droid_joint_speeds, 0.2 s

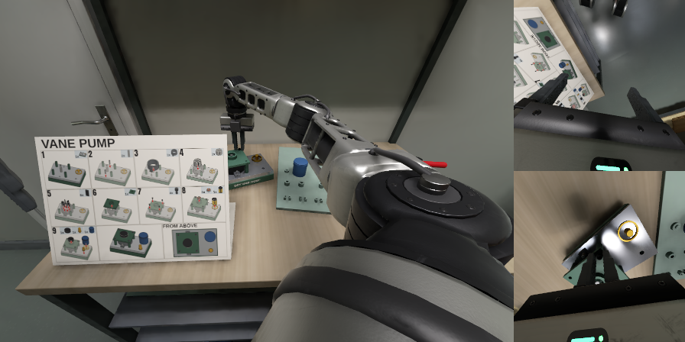R joints 83 53 -70 46 -103 97 50, 523 -511 109, -1 0 -100, -85 -52 0, 14. L joints 108 19 -76 90 -72 109 -103, 402 39 288, 0 0 -100, 0 100 0, 110. Torso joints 431. Base. Head -52 36. Camera 94 -69 440, 50 -64 -59, -79 -62 0

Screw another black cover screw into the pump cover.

[0.02, 0.02, -0.06, 0.00, 0.07, -0.04, -2.25, 0.87, 0.00, 0.00, 0.00, 0.00, 0.00, 0.00, 0.00, 0.00, 0.000, 0.000, 0.000, 0.00, 0.00, 0.00]
